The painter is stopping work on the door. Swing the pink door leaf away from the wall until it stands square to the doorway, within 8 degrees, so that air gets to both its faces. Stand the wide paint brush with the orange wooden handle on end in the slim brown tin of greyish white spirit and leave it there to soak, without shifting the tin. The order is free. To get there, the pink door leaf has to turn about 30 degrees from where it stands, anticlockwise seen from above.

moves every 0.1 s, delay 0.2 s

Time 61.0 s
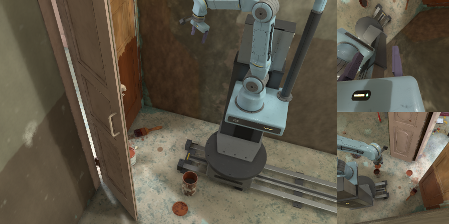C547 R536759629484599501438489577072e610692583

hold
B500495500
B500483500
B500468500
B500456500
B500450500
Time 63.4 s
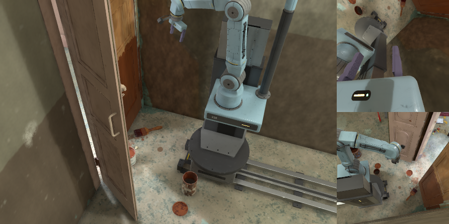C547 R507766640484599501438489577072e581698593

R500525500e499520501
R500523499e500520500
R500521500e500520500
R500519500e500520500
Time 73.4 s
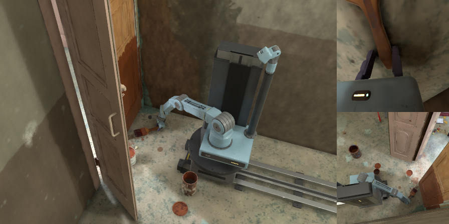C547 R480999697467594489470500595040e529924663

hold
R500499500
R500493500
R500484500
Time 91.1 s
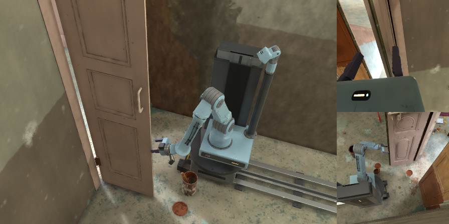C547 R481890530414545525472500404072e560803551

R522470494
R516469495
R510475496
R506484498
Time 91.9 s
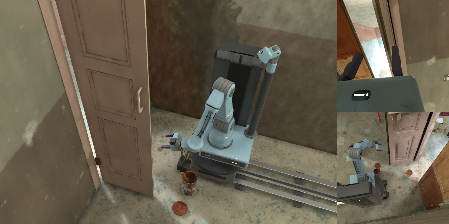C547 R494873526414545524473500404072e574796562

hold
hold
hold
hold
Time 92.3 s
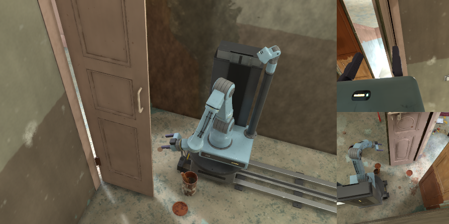C547 R494873526414545524473500404072e574796562

hold
hold
hold
hold
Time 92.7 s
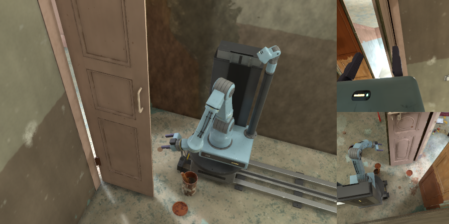C547 R494873526414545524473500404072e574796562

done
